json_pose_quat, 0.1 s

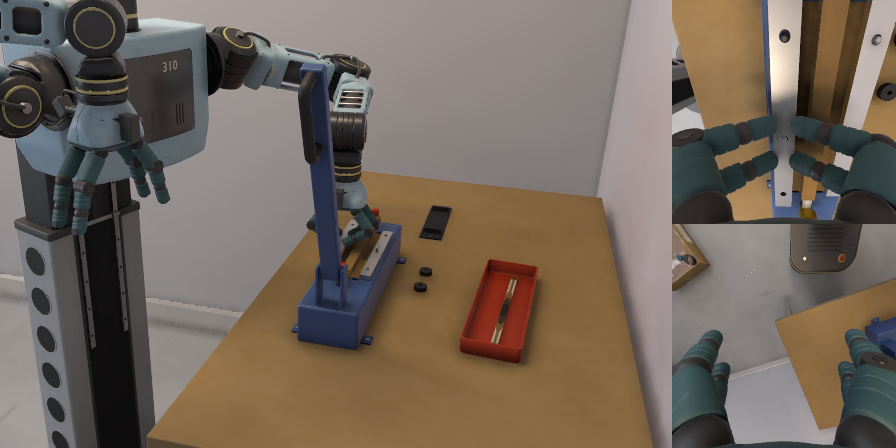R 329 -261 305, 0 0 -100, 0 100 0, 112, tips 19 -66 131, 19 66 131, -19 66 131, -19 -66 131. L 353 231 82, 0 0 -100, 94 33 0, 9, tips 19 13 109, 19 -13 109, -19 -13 109, -19 13 109. Base. Camera 1034 -813 640, -51 77 -38, 82 57 3
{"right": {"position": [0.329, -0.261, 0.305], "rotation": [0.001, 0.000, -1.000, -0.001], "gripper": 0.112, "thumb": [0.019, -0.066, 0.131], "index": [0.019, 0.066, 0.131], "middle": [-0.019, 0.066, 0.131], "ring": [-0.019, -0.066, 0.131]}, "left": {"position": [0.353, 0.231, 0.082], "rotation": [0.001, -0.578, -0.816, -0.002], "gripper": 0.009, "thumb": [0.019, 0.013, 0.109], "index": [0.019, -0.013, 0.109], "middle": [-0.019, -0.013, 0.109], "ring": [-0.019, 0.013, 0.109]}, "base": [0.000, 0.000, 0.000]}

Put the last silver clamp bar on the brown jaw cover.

{"right": {"position": [0.329, -0.262, 0.305]}, "left": {"position": [0.353, 0.231, 0.076], "gripper": 0.000, "thumb": [0.019, 0.009, 0.106], "index": [0.019, -0.006, 0.104], "middle": [-0.019, -0.006, 0.104], "ring": [-0.019, 0.006, 0.105]}}
